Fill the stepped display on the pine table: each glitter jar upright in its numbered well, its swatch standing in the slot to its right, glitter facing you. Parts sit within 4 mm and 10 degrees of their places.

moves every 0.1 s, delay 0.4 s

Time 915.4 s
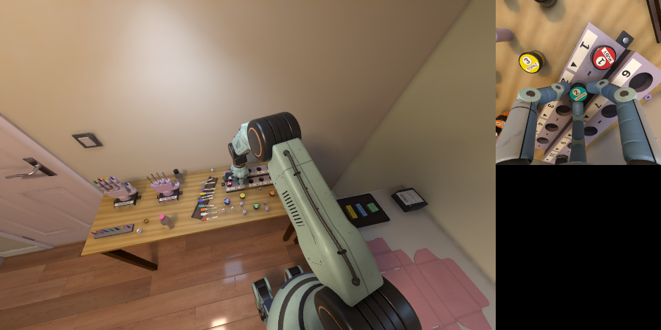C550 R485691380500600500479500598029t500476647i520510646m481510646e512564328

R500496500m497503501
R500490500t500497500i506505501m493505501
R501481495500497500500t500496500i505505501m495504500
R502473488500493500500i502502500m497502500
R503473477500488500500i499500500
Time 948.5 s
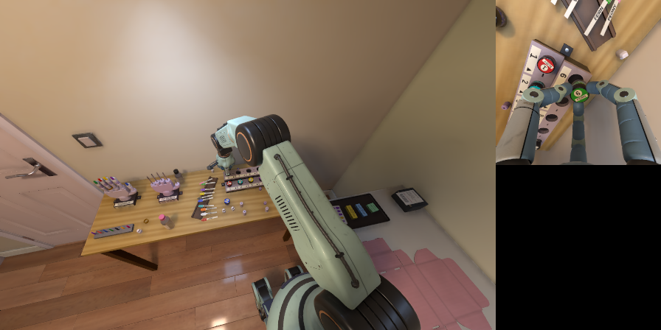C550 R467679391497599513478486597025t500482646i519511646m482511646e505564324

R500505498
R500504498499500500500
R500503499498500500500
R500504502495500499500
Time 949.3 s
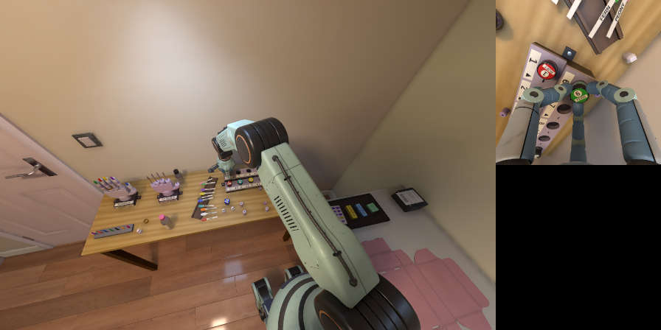C550 R467684390497599512479488597025t500482646i518511646m481511647e505567325

hold
hold
hold
Rt500503499i496498498m505497498
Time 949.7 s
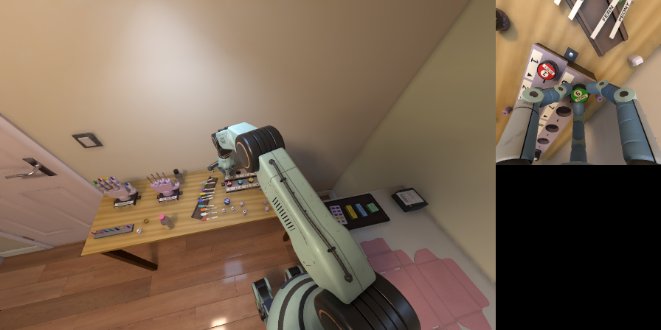C550 R467686391500600501479499598025t500481646i519510646m482511646e504576328

Rt500499500i500499500m501500500
Rt500498500i502501500m498501500
Rt500496500i504502500m496502500
Ri503502500
Ri501501500
Rt500497500
hold
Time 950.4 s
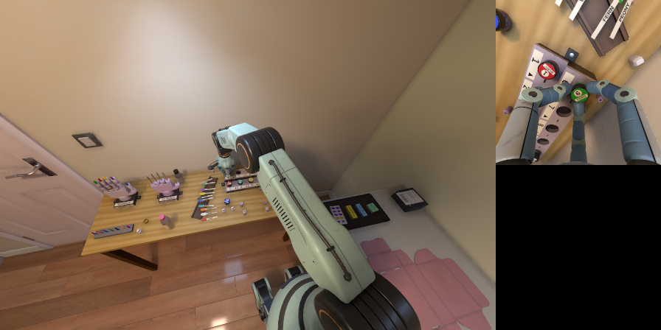C550 R467685391500600500479500598028t500480646i520511646m481512647e504576328

R500498500
R500494500t500499500
R505488499t500496500i503502500m497501500
R513482497
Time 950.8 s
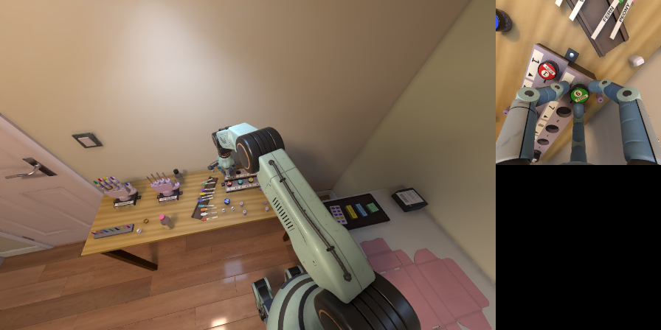C550 R467686391500600500479500598035t500475646i522513646m478513647e504576328

R523481496500501500500
R534484493
R542488492500502500500
R547491491500504500500
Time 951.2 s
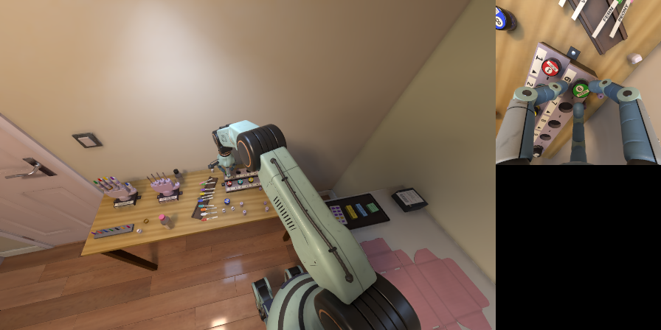C550 R470681390499600500479500598040t500472646i524514646m476514647e506570327

R548494490499505499500
R547497490499504499500
R546498490500504500500
R547499490500505500500
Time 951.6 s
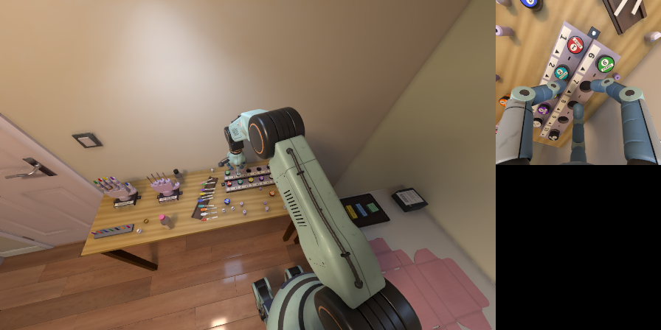C550 R487675387499600501483499598042t500471646i525514646m475514647e515557326

R547500491499504499500
R547501491499504499500
R547502491500504500500
R548503490500505500500
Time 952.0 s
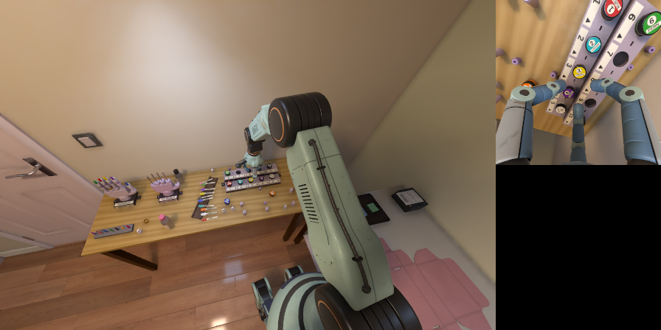C550 R507674383499600501489499599042t500471646i525514646m475514647e525549325

R547504490500504499500
R547505490500504499500
R546506491499504499500
R546508491499504500500
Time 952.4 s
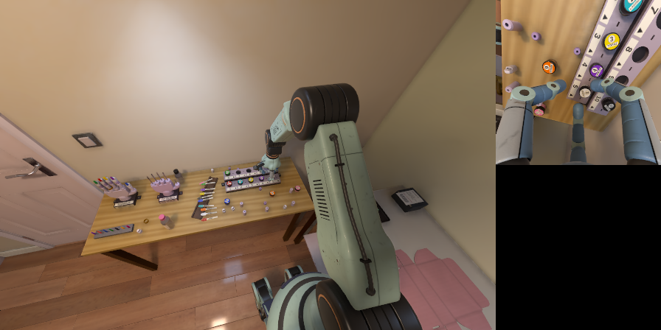C550 R528675380499600500496500600042t500471646i525514646m475514647e535545325

R544511491500504500500
R541513492500503499500
R533512493500502499500
R522510495
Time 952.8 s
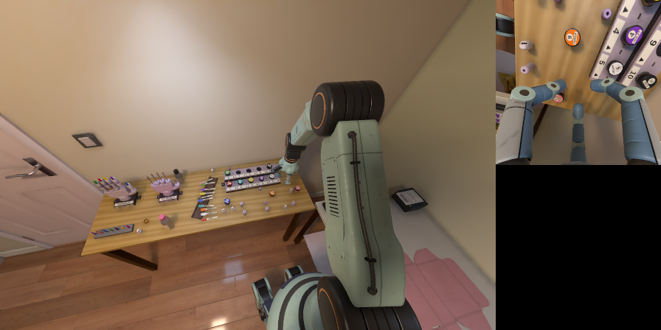C550 R548678376499600500502500600042t500471646i525514646m475514647e546544325

R511506497
R504503499
hold
hold
